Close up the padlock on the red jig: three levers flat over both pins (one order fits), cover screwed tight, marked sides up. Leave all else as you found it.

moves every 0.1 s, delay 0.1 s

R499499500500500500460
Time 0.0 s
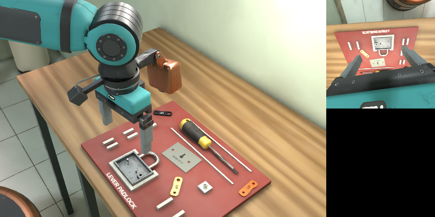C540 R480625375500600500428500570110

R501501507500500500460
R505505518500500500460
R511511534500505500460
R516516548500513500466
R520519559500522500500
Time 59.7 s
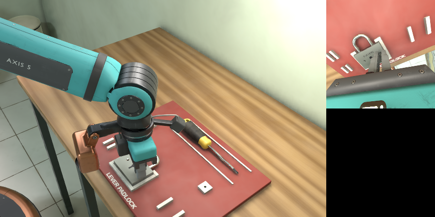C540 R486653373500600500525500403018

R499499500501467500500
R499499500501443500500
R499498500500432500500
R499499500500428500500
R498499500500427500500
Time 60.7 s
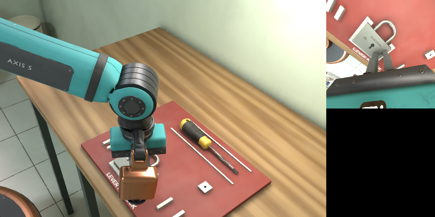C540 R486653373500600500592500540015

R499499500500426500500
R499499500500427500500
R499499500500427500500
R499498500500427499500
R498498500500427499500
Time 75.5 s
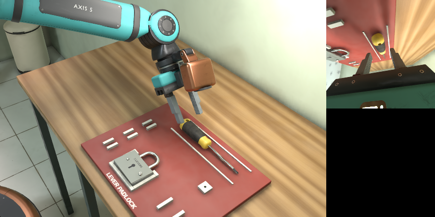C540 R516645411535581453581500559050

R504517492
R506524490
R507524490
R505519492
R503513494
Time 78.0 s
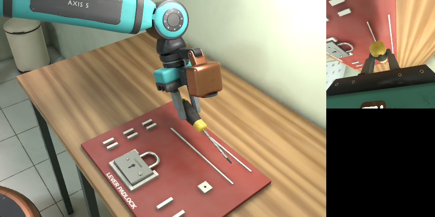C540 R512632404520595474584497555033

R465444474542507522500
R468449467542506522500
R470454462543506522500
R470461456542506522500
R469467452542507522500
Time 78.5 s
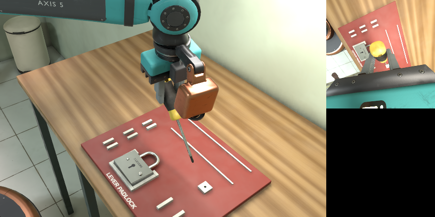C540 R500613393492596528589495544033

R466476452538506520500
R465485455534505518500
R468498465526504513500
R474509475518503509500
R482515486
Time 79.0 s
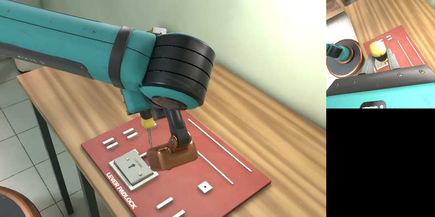C540 R488606376475569568593499536033

R490516493504500503500
R495511497
hold
hold
hold
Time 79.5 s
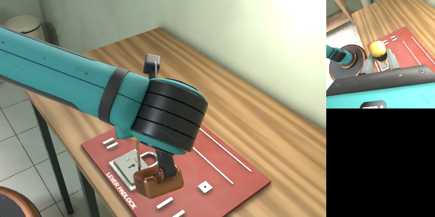C540 R485611374473564572594500535033

hold
R499500500
R499502501
R499504501
R499506500
R499507500
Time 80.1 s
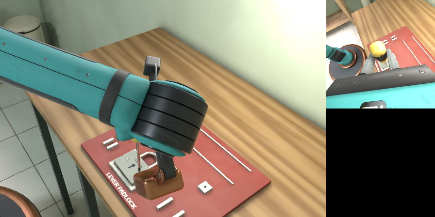C540 R485613374473564572594500535033

R499506500
R499504500
hold
hold
R499503500500504500500
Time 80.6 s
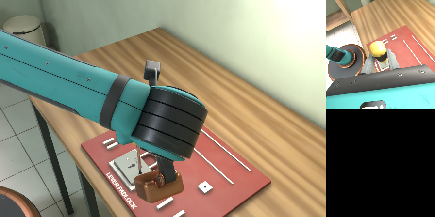C540 R485614374473564572594500535033

R499503501500508500500
R499503501500511500500
R499503501499512500500
R499503501499513500500
R499503500500513500500
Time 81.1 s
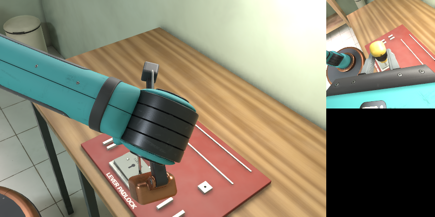C540 R485614374481564575597500525033

R499502500500514500500
R499502500500516500500
R499502501499519501500
R500502501499523501500
R500502501499526501500
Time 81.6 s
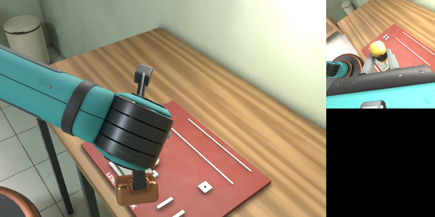C540 R485614374497564577600499504033

R500502500500528501500
R500502500500528501500
R500502500500528501500
R500502500500528501500
R500502499500528501500
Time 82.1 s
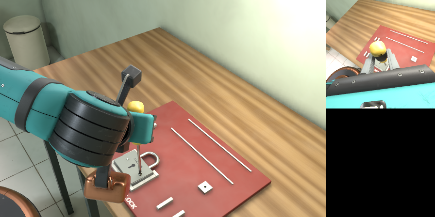C540 R486614374524563573595499470033

R499502499500524501500
R499502499500518502500
R499502499500514502500
R499502499500512502500
R499502500500511502500
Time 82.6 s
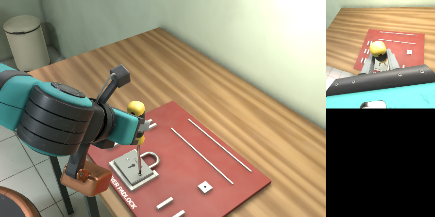C540 R486614374542563565585499447033

R499502500500511502500
R499502500500511502500
R499502500500511502500
R499502500500511502500
R499502500500511502500
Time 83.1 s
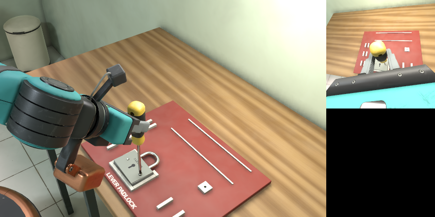C540 R487614374549563559577499437033

R499502499500511501500
R498502499500511501500
R499502499501511501500
R499502499500511502500
R499499500500498500500
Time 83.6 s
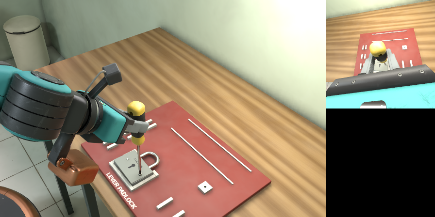C540 R487614374557563553569499428033

hold
hold
hold
hold
R498498500500494499500
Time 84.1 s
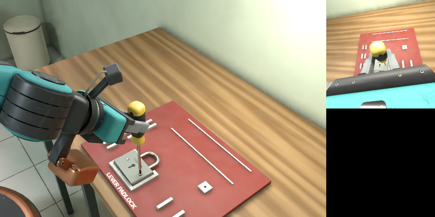C540 R487614374555564555571499430033

R498497500500489499500
R499496500500488500500
R499494500500490500500
R499493500500493500500
R498493500500495500500
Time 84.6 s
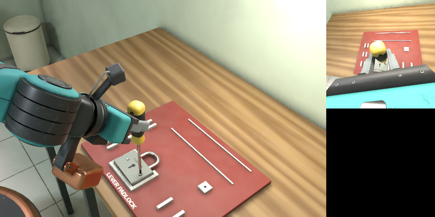C540 R487613374548564560579499439033

R498495500
hold
hold
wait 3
R498501500
R498504500
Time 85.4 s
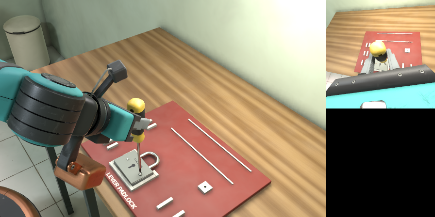C540 R486612374546564562581499441033

R498506500
R499506500
R499504500
hold
hold
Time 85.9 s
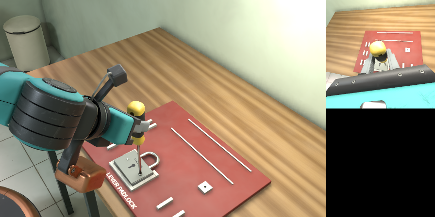C540 R486614374546563562581499441033

R499502500500504500500
R499503500500508500500
R499503500500511500500
R499503500500512500500
R500503500500513500500
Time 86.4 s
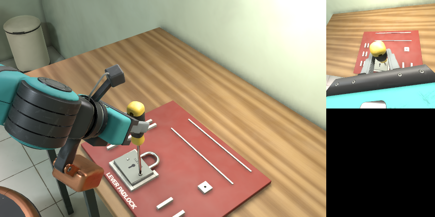C540 R486614374551563559576498435033

R500503500500513501500
R500503500500514501500
R500503500500515501500
R500503499500518501500
R500503499500520500500
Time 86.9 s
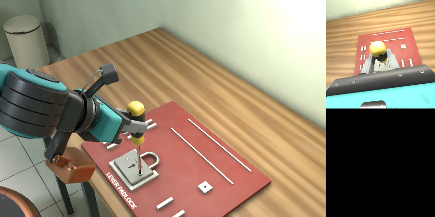C540 R486614374560563549564498423033

R500503499500519500500
R500503499500515500500
R500503499501512501500
R500503499501511501500
R500503499501510501500
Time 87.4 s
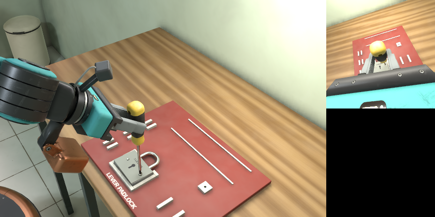C540 R487614373569563537549498413033

R500503499500510501500
R500503499500510501500
R500503499501510501500
R500503499501510501500
R500504499501510501500
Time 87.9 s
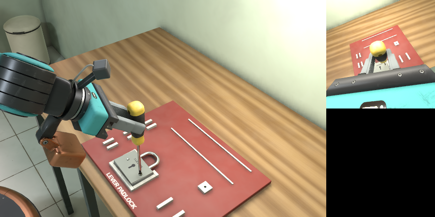C540 R487614373572563530540498408033

R500504499501510501500
R499503499501509501500
R499503499501507501500
hold
R500503499
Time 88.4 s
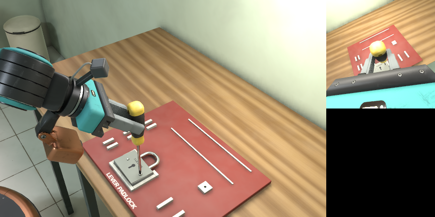C540 R487614373574563524532498405033

hold
hold
R500503499501498501500
R500502500500492501500
R499500500500490501500
R499498500500491501500
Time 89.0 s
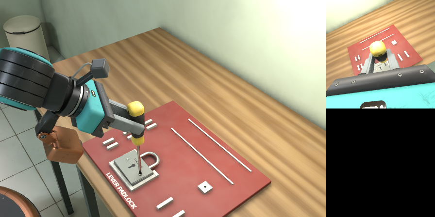C540 R487614373573563527535499406033

R499496500500493500500
R499493500
R499493500500497500500
hold
hold
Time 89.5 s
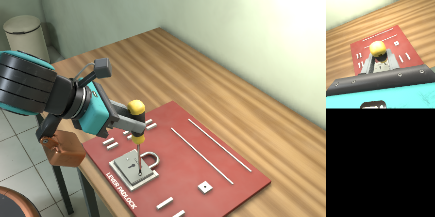C540 R487613373570563532543499410033

hold
hold
R502486504497497500500
R507475511492494502500
R522474523484487504500
R537482534476480506500
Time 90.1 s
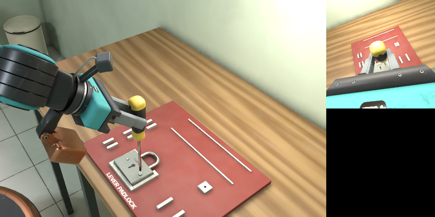C540 R488609375568566532546495411033

R545495542471475507500
R545506545469473508500
R539513545468472508500
R533518543467472508500
R527522540467472508500
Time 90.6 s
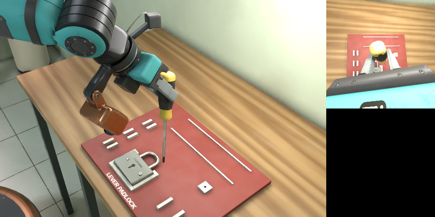C540 R504609391551583522574471439033

R523525538467472508500
R518529533467472509500
R516531529466472509500
R513533524466472509500
R511534520466472508500
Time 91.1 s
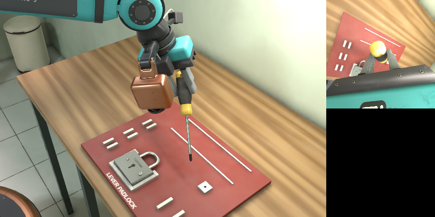C540 R513620405537593498592464487033

R510535514467472508500
R510535509467472508500
R511537502466472509500
R512539498467472509500
R509544494470475508500
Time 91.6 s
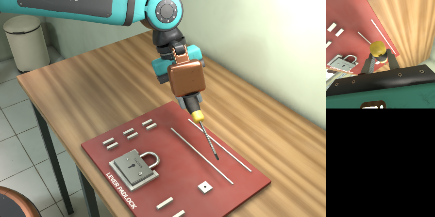C540 R517635409532589469591480536033

R505547492475479506500
R501543493483486504500
R499535496
R499523499
R498514500
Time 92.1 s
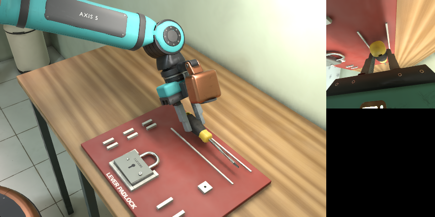C540 R519652407535581453581499559033

R499506500
hold
R499500500499500500500
hold
hold
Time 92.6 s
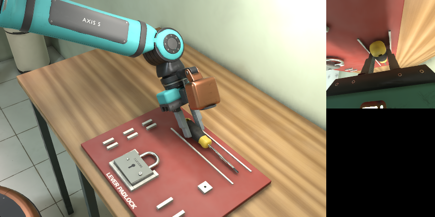C540 R519654407535581453581499559033

hold
R499498500500500500517
hold
hold
hold
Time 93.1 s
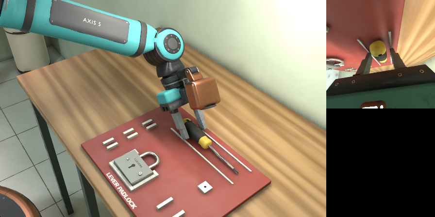C540 R519654407535581453581500559050

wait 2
R496486504
R493472508
R489457512
R488449514
R488449513
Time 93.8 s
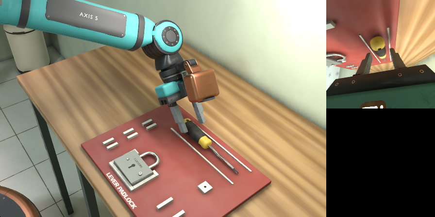C540 R518646409535581453581500559050

R489454512
R491463510
R493471508
R495481505
hold
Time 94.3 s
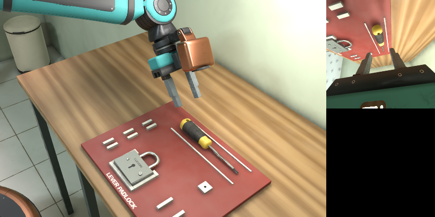C540 R514631413535581453581500559050

hold
hold
hold
hold
hold
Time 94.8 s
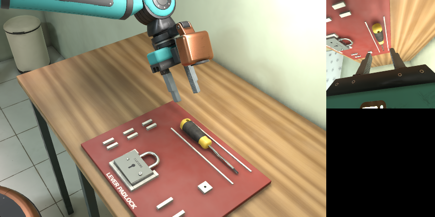C540 R514630414535581453581500559050

hold
hold
hold
hold
hold
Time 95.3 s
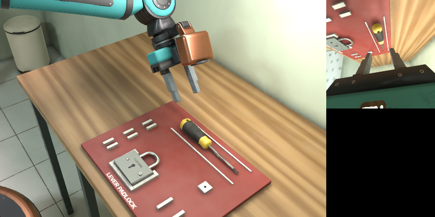C540 R514630414535581453581500559050

done
